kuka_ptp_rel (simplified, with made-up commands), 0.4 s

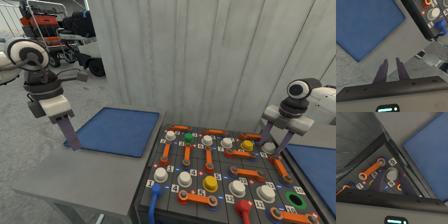R joints 76 65 -70 76 82 -95 74, 494 -481 36, 0 0 -100, -89 -45 0, 50. L joints 98 43 -81 89 -85 104 -4, 500 241 151, 0 0 -100, -77 -64 0, 30. Torso joints 314. Base. Camera 158 -12 463, 83 -11 -54, -13 -99 0

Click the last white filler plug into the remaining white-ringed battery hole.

R: PTP_REL {A1 2.20, A2 -0.24, A3 1.12, A4 -0.10, A5 0.06, A6 -3.26, A7 0.03}
L: PTP_REL {A1 -0.01, A2 -0.07, A3 -0.01, A4 -0.06, A5 -0.01, A6 0.01, A7 0.00}
